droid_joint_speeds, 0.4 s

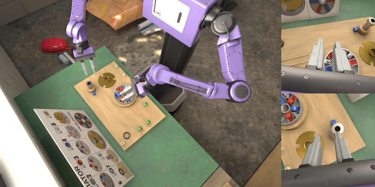R joints 65 57 107 106 71 63 -39, 547 -140 905, 28 54 -80, 90 -44 2, 29. L joints 48 53 115 124 15 63 27, 532 87 915, 67 -40 -63, -51 -86 0, 22. Torso joints 735. Base. Camera 791 377 1714, -36 -27 -89, -67 74 5

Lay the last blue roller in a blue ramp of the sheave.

[0.24, -0.75, -0.29, -0.88, -0.02, 0.40, -0.59, 0.69, -0.02, 0.29, 0.16, -0.12, 0.08, 0.01, 0.15, 0.77, -0.001, 0.000, 0.000, 0.000]
